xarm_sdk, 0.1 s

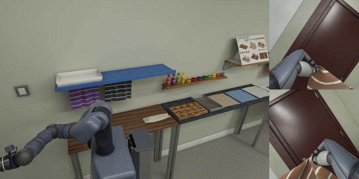R 596 3 1239, 61 78 -14, 78 -55 30, 0, tips 14 42 125, 16 54 126, 6 45 63, -10 43 56, -22 42 51. L 588 216 1231, 65 -74 -14, -74 -60 -30, 0, tips 15 -40 125, 17 -51 125, 6 -45 63, -11 -43 56, -22 -42 51. Base. Camera 54 530 1816, -22 -86 -45, -97 25 -1
right.set_servo_cartesian([596.3, 2.6, 1238.8, 115.1, -70.4, 118.3])
right.set_gripper_position(0)
right.move_thumb(13.9, 41.5, 125.3)
right.move_index(16.2, 54.0, 126.3)
right.move_middle(6.5, 45.0, 62.5)
right.move_ring(-10.0, 43.1, 56.1)
right.move_little(-21.8, 41.8, 50.8)
left.set_servo_cartesian([587.7, 215.8, 1230.8, -115.7, -70.5, -114.2])
left.set_gripper_position(0)
left.move_thumb(14.8, -39.6, 125.2)
left.move_index(16.7, -50.9, 125.5)
left.move_middle(6.3, -45.0, 62.5)
left.move_ring(-10.5, -43.1, 55.8)
left.move_little(-21.9, -41.7, 51.1)
base.move(0.0, 0.0, 0.0)

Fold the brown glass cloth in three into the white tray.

right.set_servo_cartesian([597.2, 1.7, 1238.4, 115.2, -70.4, 118.2])
right.move_thumb(15.7, 52.5, 121.6)
right.move_index(18.1, 41.8, 122.2)
right.move_middle(6.5, 44.7, 63.1)
right.move_ring(-10.1, 43.0, 55.9)
right.move_little(-21.2, 41.1, 51.4)
left.set_servo_cartesian([588.6, 215.3, 1230.6, -115.9, -70.5, -114.0])
left.move_thumb(15.7, -50.7, 121.6)
left.move_index(18.3, -41.3, 122.0)
left.move_middle(6.3, -44.8, 63.2)
left.move_ring(-10.7, -43.4, 55.6)
left.move_little(-21.5, -41.7, 51.2)
base.move(-2.7, 0.0, -1.9)
